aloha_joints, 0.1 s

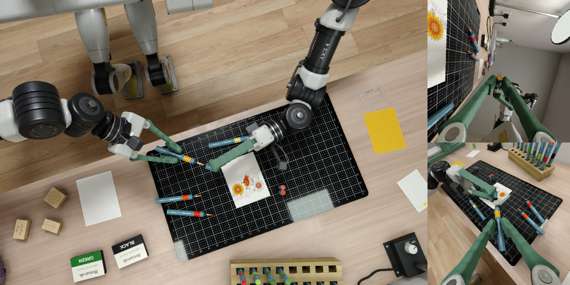R joints 138 6 -80 107 -63 -21 -53, 580 175 128, 37 63 -69, 86 -50 0, 12. L joints -23 114 22 106 44 37 -2, 627 279 115, 34 -94 0, 0 0 100, 12. Torso joints 185. Camera 678 268 899, -14 2 -99, 17 99 0
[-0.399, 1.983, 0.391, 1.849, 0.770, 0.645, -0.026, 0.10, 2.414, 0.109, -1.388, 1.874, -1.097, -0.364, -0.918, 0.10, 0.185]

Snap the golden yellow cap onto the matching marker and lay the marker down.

[-0.388, 1.980, 0.380, 1.876, 0.758, 0.622, -0.046, 0.00, 2.414, 0.109, -1.388, 1.874, -1.097, -0.364, -0.917, 0.00, 0.185]
